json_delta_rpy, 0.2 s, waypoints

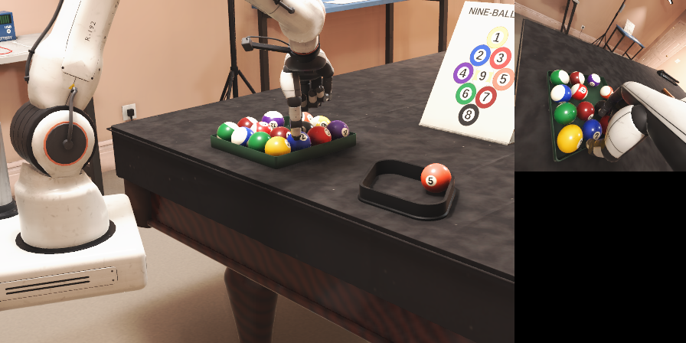R 577 306 74, -1 0 -100, 34 94 0, 39, tips 21 25 177, 21 108 178, 9 62 105, -14 57 94, -30 56 84. Camera 96 -1301 534, 22 92 -32, 97 -25 -5

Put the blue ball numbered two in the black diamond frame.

{"arm": {"position": {"x": -0.3, "y": 0.5, "z": -20.3}, "thumb": {"thumb_x": -0.1, "thumb_y": -0.1, "thumb_z": 0.0}, "index": {"index_x": 0.0, "index_y": 0.3, "index_z": 0.0}, "middle": {"middle_x": 0.0, "middle_y": -0.5, "middle_z": -0.3}, "ring": {"ring_x": -0.1, "ring_y": -0.1, "ring_z": -0.1}, "little": {"little_x": 0.5, "little_y": 0.1, "little_z": -0.3}}}
